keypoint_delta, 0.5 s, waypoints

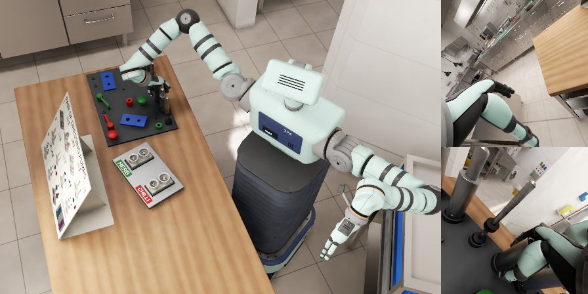R -170 1491 1365, 5 100 2, 93 -5 37, 41, tips 13 11 105, 17 65 105, 4 64 105. L 406 1278 597, 0 100 0, 62 0 79, 81, tips 13 10 103, 18 -89 104, 3 -90 105. Base. Camera 1544, 5 81 59, 100 -6 0

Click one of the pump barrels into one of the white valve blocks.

R501506500514500506484502494t500508500i501490500m500491500 L500500500
